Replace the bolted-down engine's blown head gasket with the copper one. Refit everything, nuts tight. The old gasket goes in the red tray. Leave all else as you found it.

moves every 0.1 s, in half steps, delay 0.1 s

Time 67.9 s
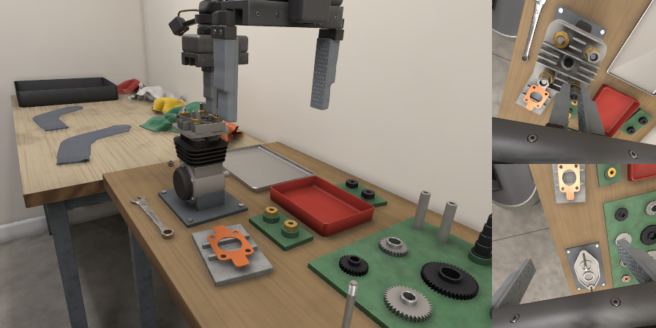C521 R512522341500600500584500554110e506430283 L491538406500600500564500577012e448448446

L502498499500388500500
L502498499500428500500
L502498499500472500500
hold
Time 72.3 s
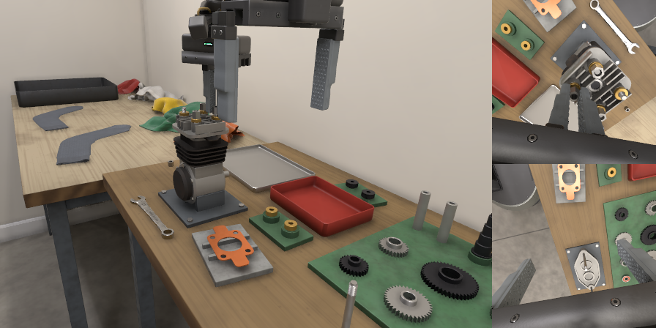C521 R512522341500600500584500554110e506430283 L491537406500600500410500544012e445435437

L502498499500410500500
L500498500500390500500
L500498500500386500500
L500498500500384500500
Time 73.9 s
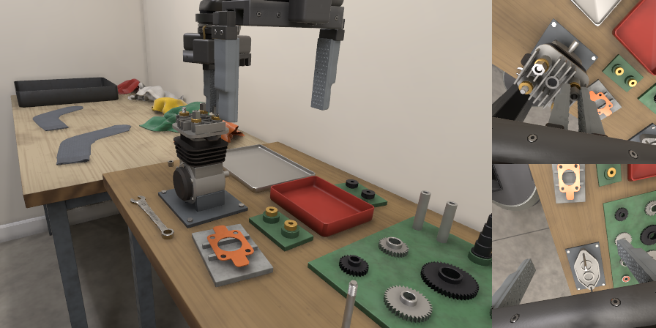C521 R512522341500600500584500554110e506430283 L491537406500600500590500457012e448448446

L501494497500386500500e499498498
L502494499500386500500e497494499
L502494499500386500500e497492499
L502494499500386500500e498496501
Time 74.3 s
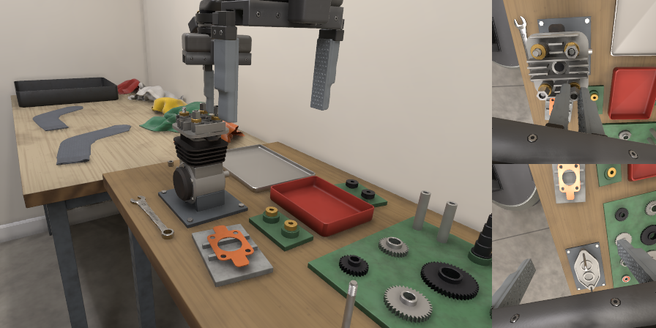C521 R512522341500600500584500554110e506430283 L491537406500600500592501539012e448448445

L502494499502386499500e499494498
L502494499502386499500e500500500
L502494499500394500500e498496501
L502494499499432498500
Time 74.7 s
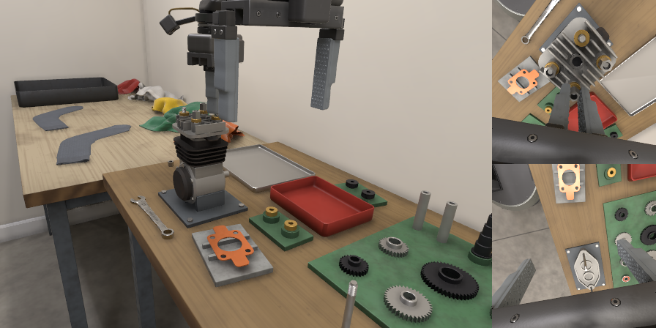C521 R512522341500600500584500554110e506430283 L491537406500600500533500594012e448448446

hold
L499500498500496500500
hold
L500498500
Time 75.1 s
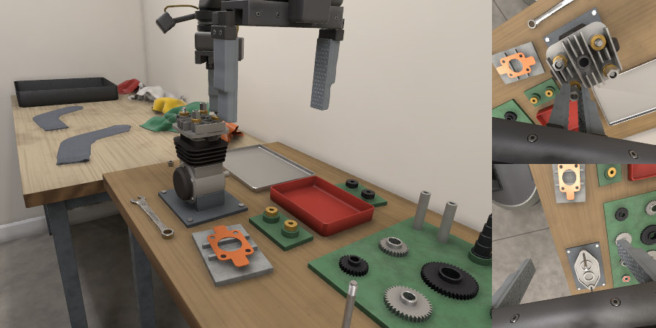C521 R512522341500600500584500554110e506430283 L491536406500600500513500599012e448447446

L499482503500504500500
L493466509500508500500
L475468539500516500500
L455480569500528500500e460470569
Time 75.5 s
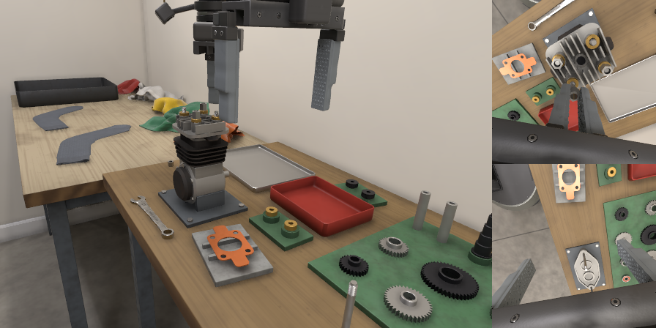C521 R512522341500600500584500554110e506430283 L491532407500600500518500598012e447445446

L444490589500534500500e451474584
L442494594500536500500e444478584
L440496595499536503500e440484584
L443498591501536502500e439488578
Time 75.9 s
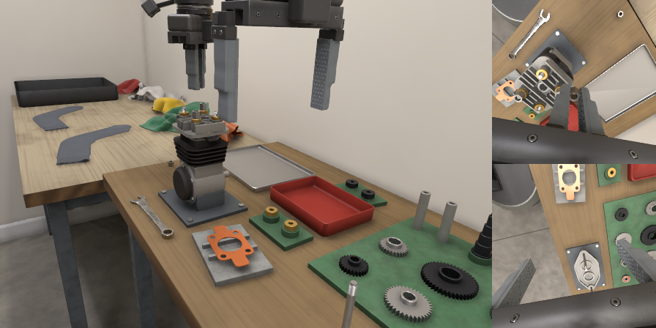C521 R512522341500600500584500554110e506430283 L479530426501600500542500591012e437440463

L444504589501536502500e438494574
L444516589500536500500e438502570
L450542577500536500500
L462570559500536500500
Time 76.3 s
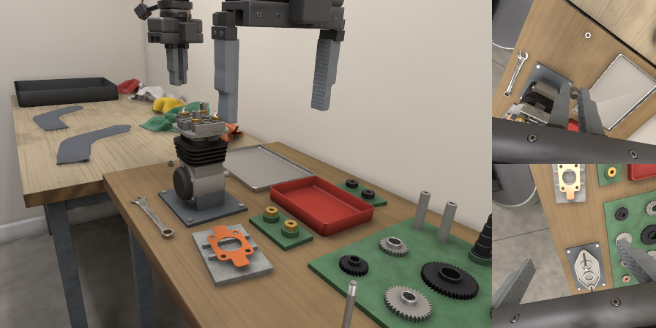C521 R512522341500600500584500554110e506430283 L467532445501600499564500577012e423438479

L478592535501536502500
L491604515502534499500
L499608503502526499500
L500608500500516500500e528572499
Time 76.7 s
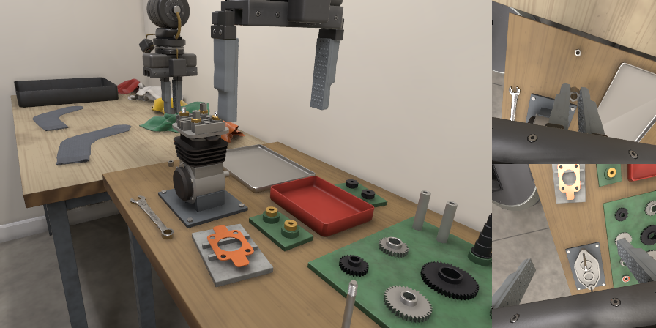C521 R512522341500600500584500554110e506430283 L462552451500600500581500558012e422450486

L500606500e526572495
L498604501e522576495
L500592500e514578498
L502572499e502576506
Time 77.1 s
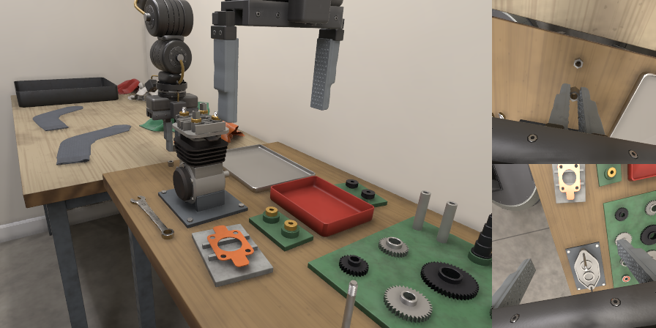C521 R512522341500600500584500554110e506430283 L462575451499600500584501554012e427466486

L500550500
L498532501
L500514500
L499504498
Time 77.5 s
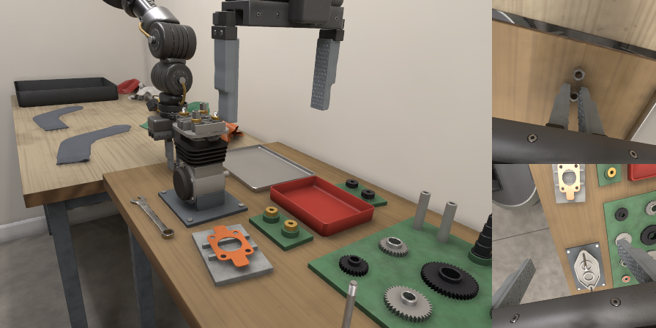C521 R512522341500600500584500554110e506430283 L462585451500600500584501554012e428478486

hold
hold
L500500500500500500514
hold
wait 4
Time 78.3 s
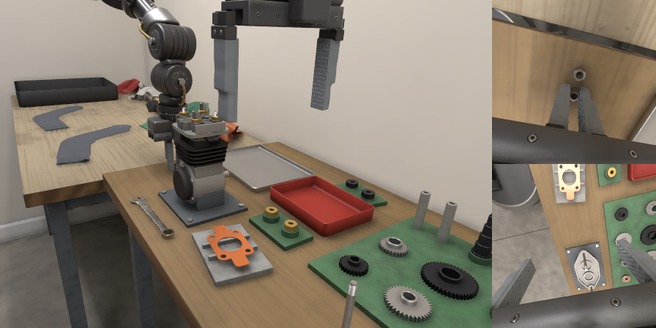C521 R512522341500600500584500554110e506430283 L462585451500600500584500555012e428479486

hold
hold
L500494500
L500470500
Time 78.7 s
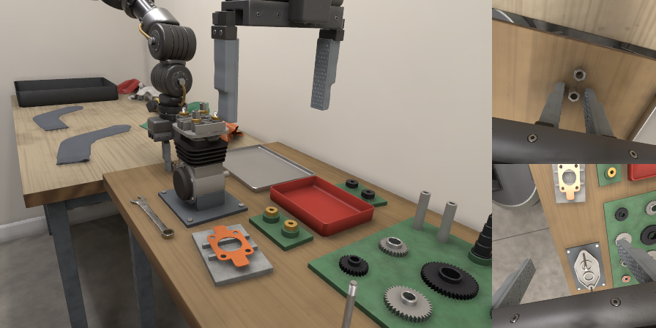C521 R512522341500600500584500554110e506430283 L462585451500600500584500554026e428479486

L500442500500510500500
L500420500500548500500
L498412501500588500500e492418497
L498408501500608500500e489410494
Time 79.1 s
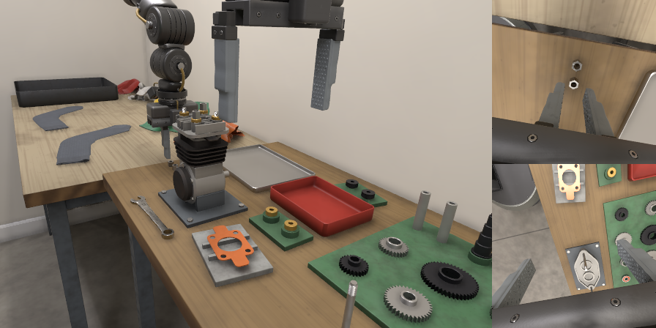C521 R512522341500600500584500554110e506430283 L463574451500600500591500542026e427471487

L500410500500612500500e487416490
L502408499500614500500e483418490
L500408500500614500500e479420487
L501410497500614500500e477422486
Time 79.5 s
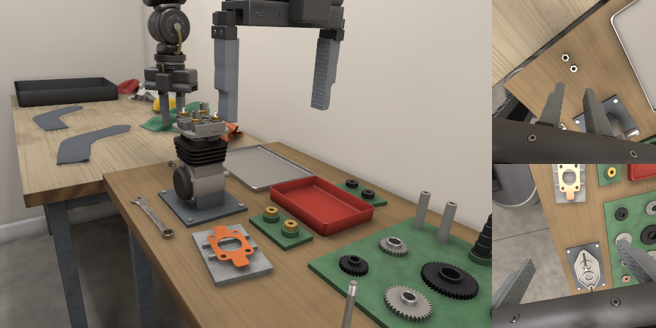C521 R512522341500600500584500554110e506430283 L463555451500600500593500463026e424452486

L503410492500614500500e480424478
L514418477501614502500e494432466
L525430461501614502500e507442454
L535450444500614500500e523456442
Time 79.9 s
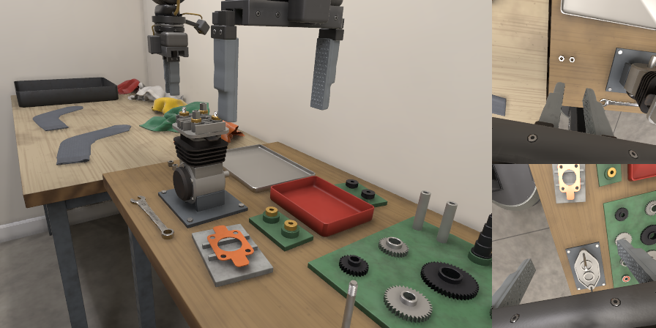C521 R512522341500600500584500554110e506430283 L464536449500600500535500406026e420436481

L545472431500612500500e537470434
L548490423500612500500e550484427
L548502423500614500500e551492424
L547506421500616500500e549494421
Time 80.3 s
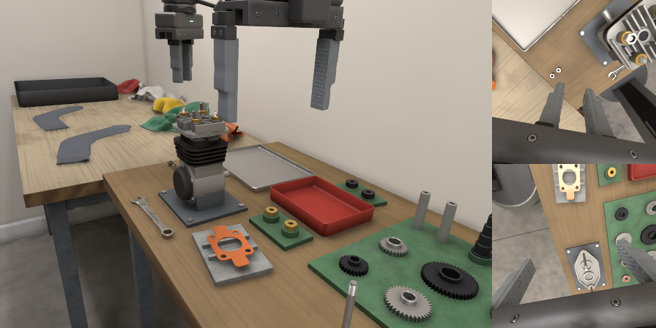C521 R512522341500600500584500554110e506430283 L472529436500600501455500411026e427429467

L547510426500610500500e543498421
L541522437498604501500e538506430
L528534453500590500500e532514447
L515538474499556498500
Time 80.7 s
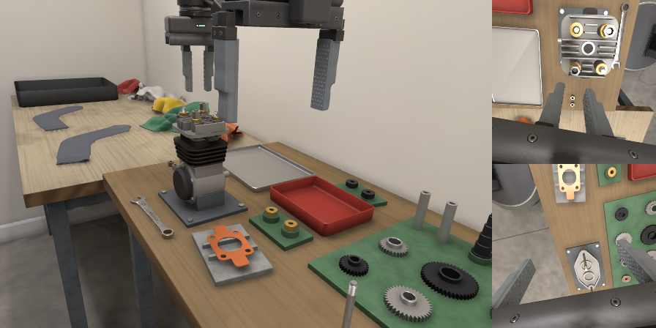C521 R512522341500600500584500554110e506430283 L482531420500600500404500471026e437429451

L506536493499520498500
L498522501
hold
L498500501
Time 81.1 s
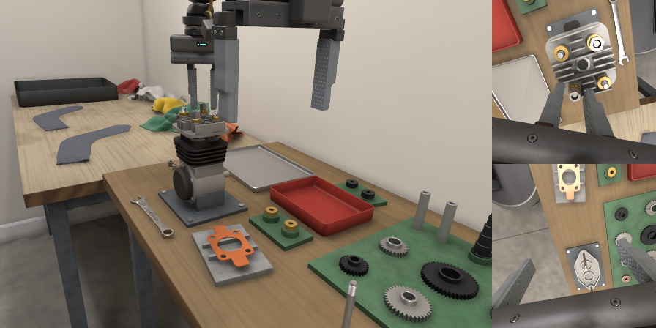C521 R512522341500600500584500554110e506430283 L484538417500600500400500496026e441433447

L500500500
L500500500500500500474
hold
hold
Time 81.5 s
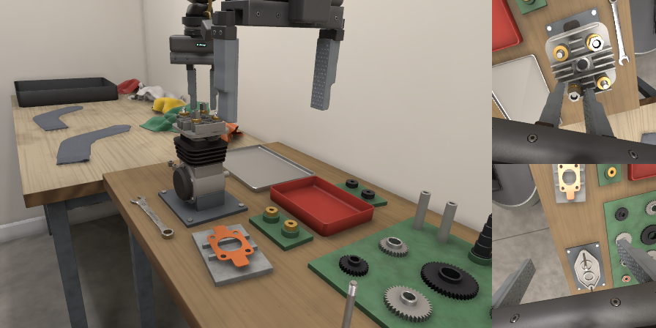C521 R512522341500600500584500554110e506430283 L484538417500600500400500496026e441433447

hold
hold
hold
L500500500500492500500
L500500500500452500500
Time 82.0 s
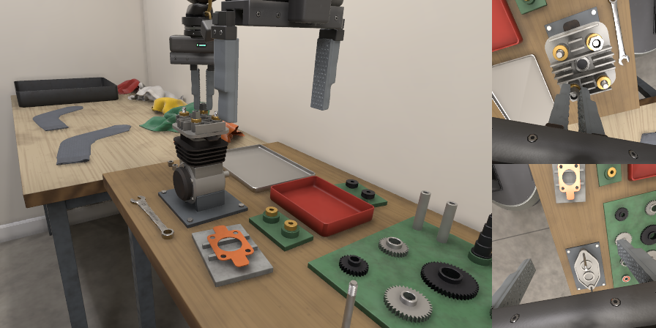C521 R512522341500600500584500554110e506430283 L484538417500600500400500496012e441433447

L500500500500410500500
L500500500500388500500
L500500500500382500500
L500500500500382500500e503520516
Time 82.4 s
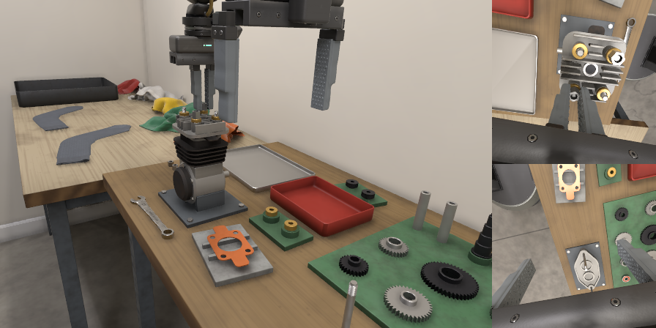C521 R512522341500600500584500554110e506430283 L484538417500600501417500445012e442436450

L500500500500382500500
L500500500500382500500
L500500500500382500500
L500500500499384498500
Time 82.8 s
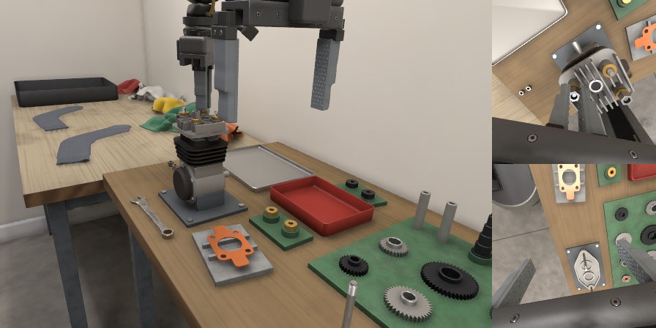C521 R512522341500600500584500554110e506430283 L484538417499600500488500401012e442441454

L499500498500382500500e503520512
L499500498500384500500
L499500498500384500500
L499500498500384500500e502512506
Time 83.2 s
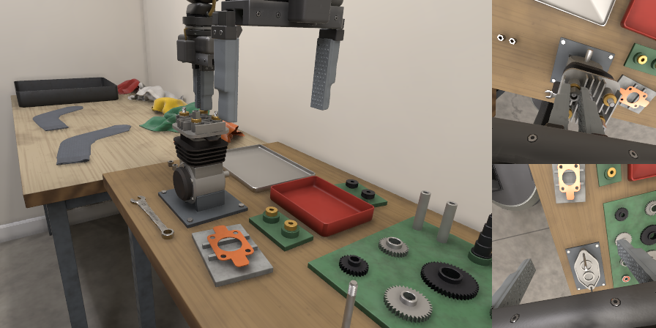C521 R512522341500600500584500554110e506430283 L484538417500600500568500426012e443446457

L499500498500382500500e500500500
L499500498500384500500
L499500498500384500500e500498500
L501500497500382500500
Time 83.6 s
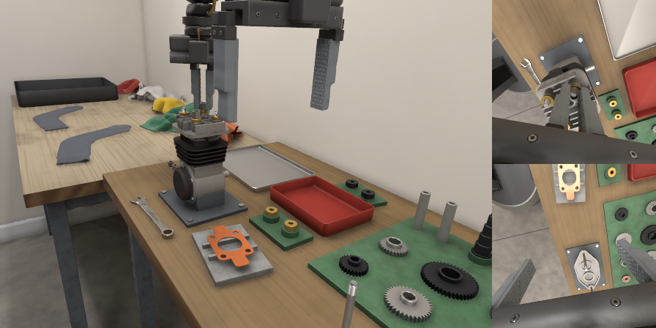C521 R512522341500600500584500554110e506430283 L484538417500600500600500503012e443448458

L501500497500384500500e499496498
L501500497500382500500e498498501
L501500497500382500500e498496501
L502500499500382500500e498496501
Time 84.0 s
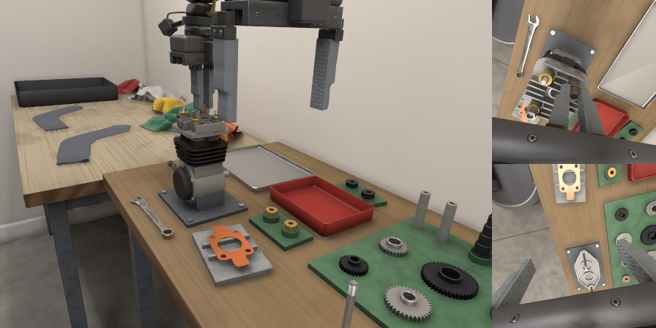C521 R512522341500600500584500554110e506430283 L484538417500600500563500578012e443448457

L502500499500392500500
L502500499500432500500
L502500499500472500500
hold
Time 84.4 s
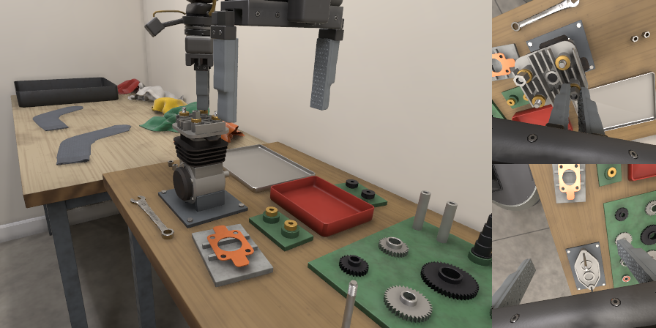C521 R512522341500600500584500554110e506430283 L484538417500600500496500600012e444449458

hold
L502500499499502498510
L502500499499502498509
hold
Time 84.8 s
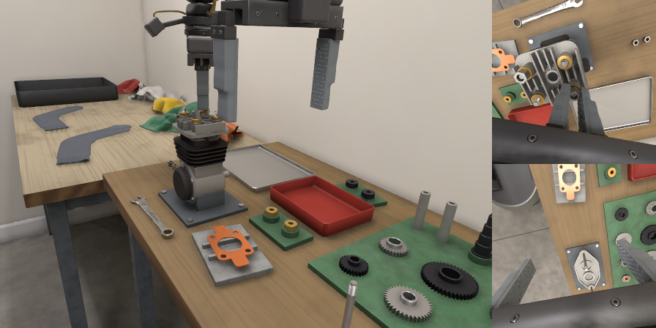C521 R512522341500600500584500554110e506430283 L484538417500600500494500600015e443449458

hold
L498500501500508500500
L498498501500548500500
L500498500500592500500
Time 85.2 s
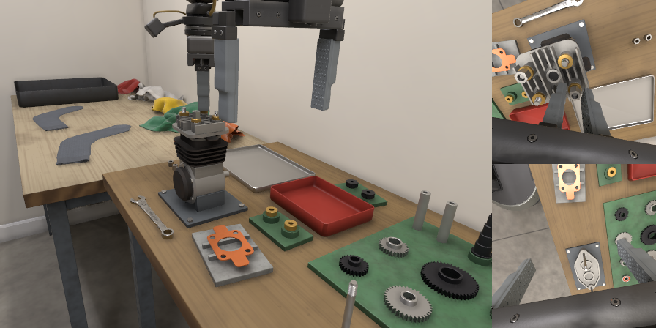C521 R512522341500600500584500554110e506430283 L484538417500600500496500600021e443449458

L500500500500616500500e496472486
L500500500500620500500
L500498500502618499500
L497500499500618500500
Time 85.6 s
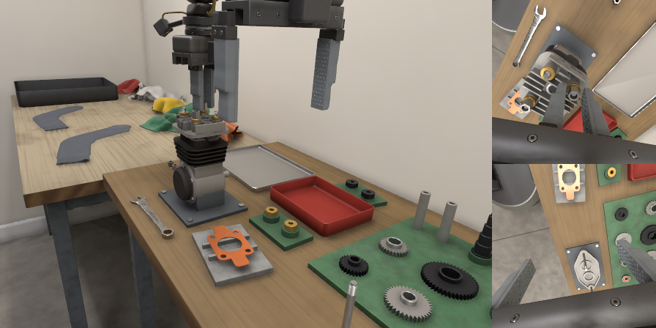C521 R512522341500600500584500554110e506430283 L485538417500600500566500575021e443444456

L498500501500618500500e495472483
L501500502500620500500
L500498500500620500500
L499500498500618500500
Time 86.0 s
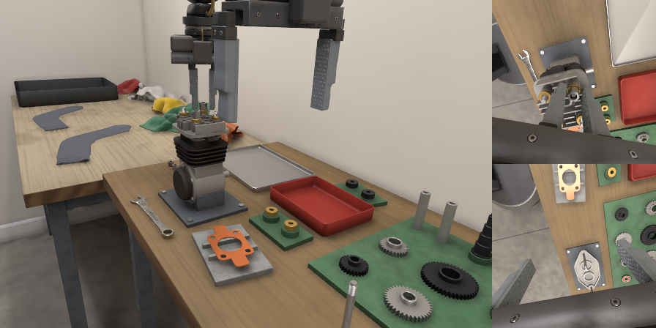C521 R512522341500600500584500554110e506430283 L484538417500600500600500497021e442439453

L500500500500620500500e495474478
L498500501500618500500
L500498500500618500500
L500498500500620500500e498488490
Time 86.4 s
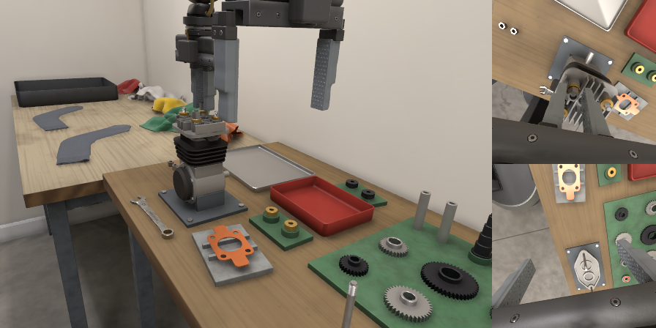C521 R512522341500600500584500554110e506430283 L484538417500600500563500422021e441434448

L500500500500618500500
L500500500500618500500e499500503
L500500500500620500500
L501500502498618501500e499500503
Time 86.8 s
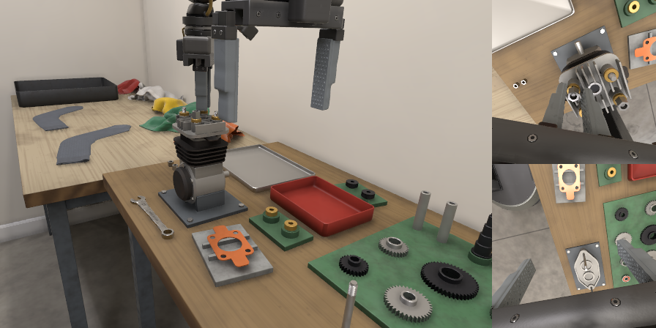C521 R512522341500600500584500554110e506430283 L484538417500600501481501402021e441432446

L498500501498620501500e500500504
L500498500500620500500e500502504
L500500500500618500500
L500500500500620500500e499498498
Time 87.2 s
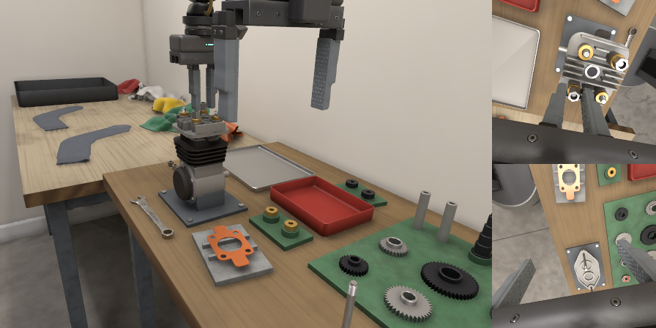C521 R512522341500600500584500554110e506430283 L484538417500600500412500452021e441432447

L500498500500618500500e500504506
L500500500500612500500
L498500501500570500500
L498500501500528500500
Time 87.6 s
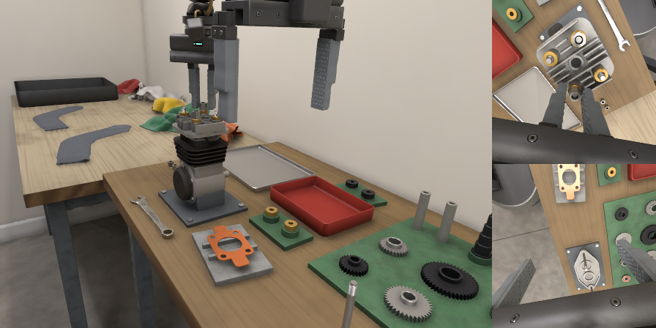C521 R512522341500600500584500554110e506430283 L485538417500600500406500534021e441432446

hold
hold
L500500500500498500479
hold
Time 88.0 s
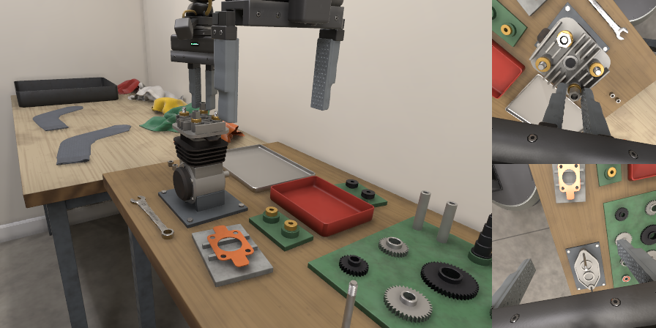C521 R512522341500600500584500554110e506430283 L484538417500600500411500545021e441431446

hold
hold
hold
hold
L500500500500492500500
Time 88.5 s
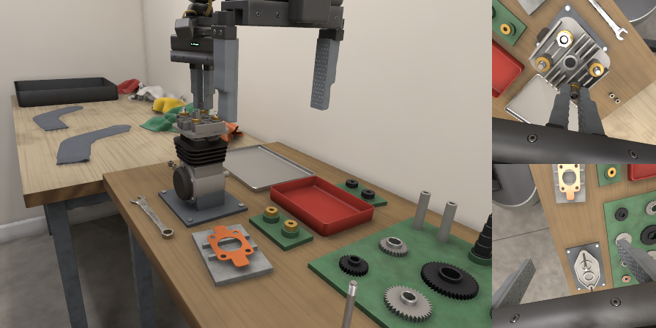C521 R512522341500600500584500554110e506430283 L484538417500600500411500545012e441432446

L500500500500452500500
L500500500500408500500
L500500500500386500500
L500500500500382500500
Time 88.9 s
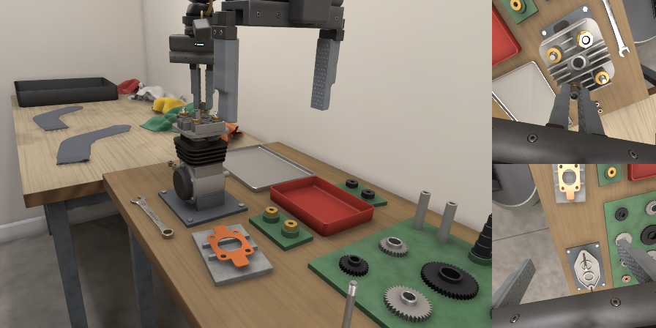C521 R512522341500600500584500554110e506430283 L484538417500600500400500502012e441434448

L500500500500380500500
L500500500500382500500
L500500500500382500500
L500500500499382498500
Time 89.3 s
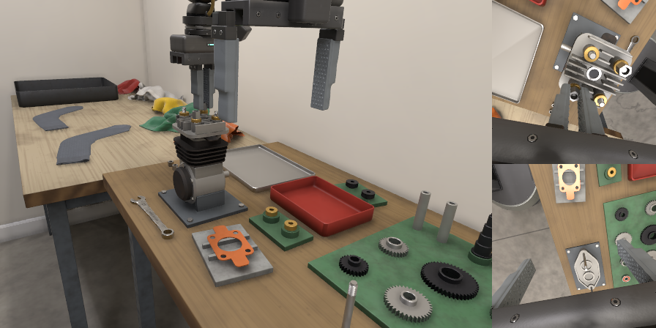C521 R512522341500600500584500554110e506430283 L484538417499600500434500424012e442439453

L500500500499382498500e503520512
L500500500500380500500
L500500500500380500500
L500500500500382500500
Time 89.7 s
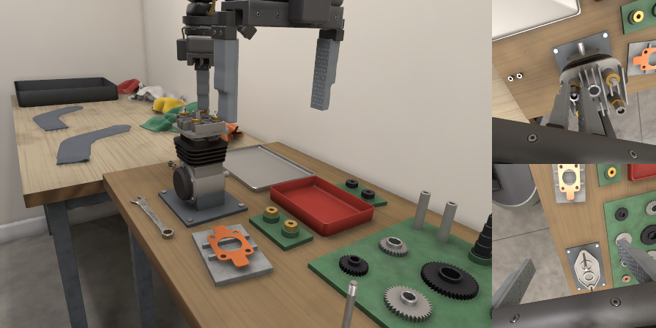C521 R512522341500600500584500554110e506430283 L484538417500600500515500401012e443444456

L500500500500382500500e503518507
L500500500500380500500e502502499
L500500500500380500500
L499500498500382500500e501498497
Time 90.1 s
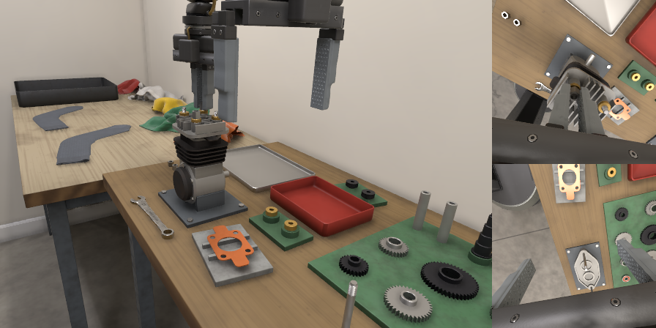C521 R512522341500600500584500554110e506430283 L484538417500600500586500448012e443448458

L500500500500382500500
L499500498500382500500e499496498
L500500500500380500500e499496498
L500500500500382500500e501500497
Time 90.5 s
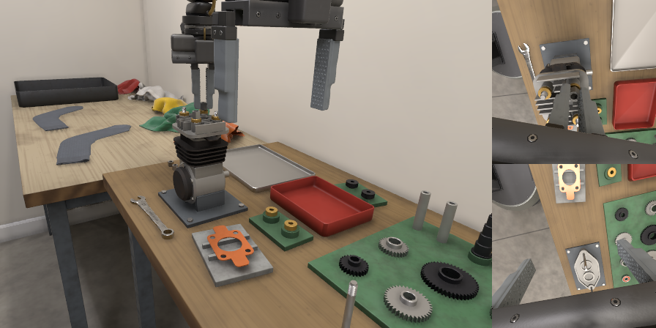C521 R512522341500600500584500554110e506430283 L484538417500600500595500532012e443448458

L500500500500382500500e499496498
L502500499500382500500
L502500499500380500500e500500500
L502500499500388500500
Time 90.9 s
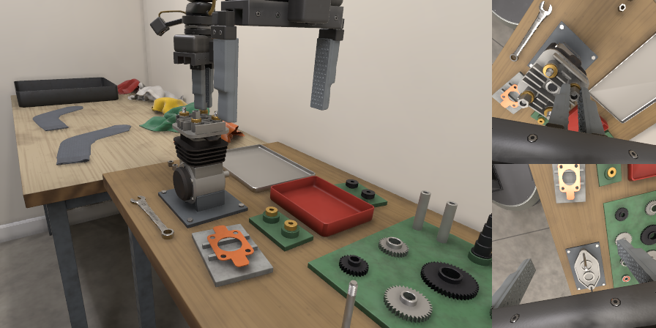C521 R512522341500600500584500554110e506430283 L484538417500600500536500593012e443448458

L502500499500430500500e500500500
L500500500500472500500
hold
hold
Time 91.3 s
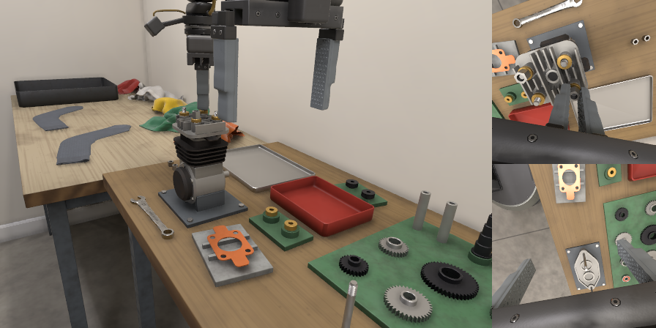C521 R512522341500600500584500554110e506430283 L484538417500600500495500600012e443448458

L502500499500500500510
L502500499500500500509
hold
hold
L498500501500508500500
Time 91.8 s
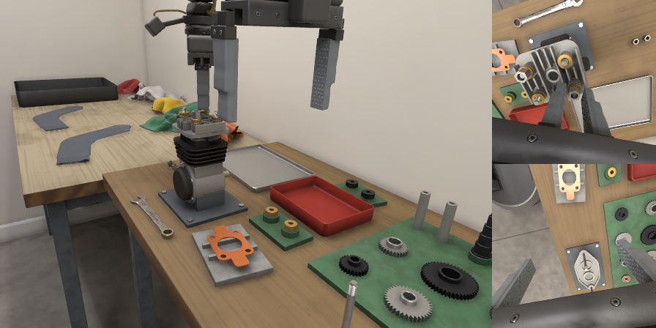C521 R512522341500600500584500554110e506430283 L485538417500600500494500600021e443448458

L498498501500550500500
L498498501500592500500
L499500498500614500500
L499500498500618500500e495472487
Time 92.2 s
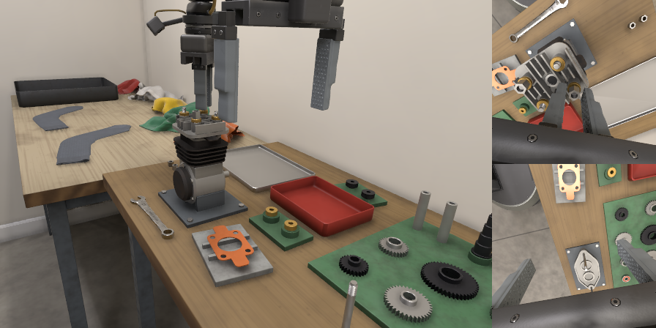C521 R512522341500600500584500554110e506430283 L484538417500600500529500596021e443446457

L500500500500620500500
L500500500500620500500
L500500500500620500500e496474484
L498498501500618500500
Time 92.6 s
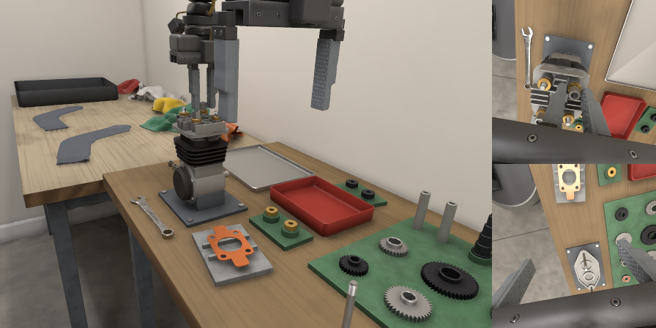C521 R512522341500600500584500554110e506430283 L484538417500600500592500540021e442441454

L500498500500618500500
L500500500500618500500e495476483
L500500500500618500500
L500500500500620500500e495474478
